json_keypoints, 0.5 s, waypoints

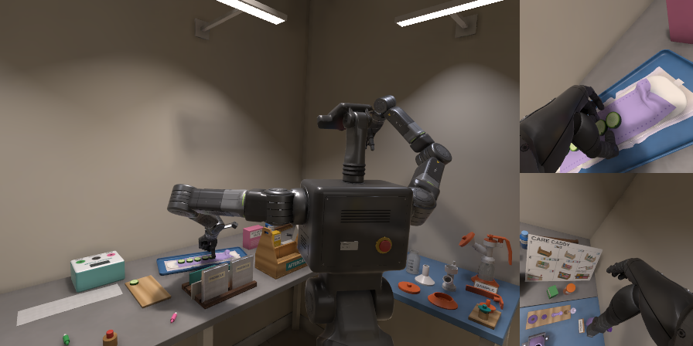R 483 -293 562, 0 0 -100, 100 0 0, 96, tips 15 -12 123, 21 106 124, 4 106 125, -13 107 122, -28 104 102. L 508 441 26, 2 0 -100, -95 -32 -2, 26, tips 16 -18 107, 16 -75 107, 6 -43 74, -10 -41 66, -22 -39 59. Base. Camera -797 386 597, 98 -13 -13, -13 -99 3
{"right": {"points": [483.1, -293.1, 682.0, 424.6, -292.8, 562.2, 540.6, -292.8, 561.7], "thumb": [15.0, -12.0, 123.1], "index": [21.1, 105.6, 124.2], "middle": [4.0, 106.3, 125.3], "ring": [-12.5, 106.7, 121.6], "little": [-28.1, 104.4, 102.2]}, "left": {"points": [505.7, 440.4, 146.4, 486.2, 433.2, 26.0, 529.5, 447.9, 26.8], "thumb": [15.9, -18.3, 106.7], "index": [16.4, -74.8, 107.3], "middle": [6.5, -43.1, 74.0], "ring": [-10.1, -40.7, 65.6], "little": [-21.5, -39.2, 59.3]}, "base": [0.0, 0.0, 0.000]}

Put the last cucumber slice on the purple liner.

{"right": {"points": [481.7, -292.4, 682.6, 423.3, -292.0, 562.8, 539.3, -292.0, 562.4], "thumb": [14.9, -12.0, 123.1]}, "left": {"points": [388.1, 589.1, 172.7, 369.6, 572.1, 53.0, 405.4, 602.7, 52.4], "thumb": [15.6, -17.4, 106.7], "index": [16.3, -76.1, 107.1], "middle": [6.5, -43.2, 74.2], "ring": [-10.2, -40.7, 64.9], "little": [-20.6, -39.3, 59.2]}}
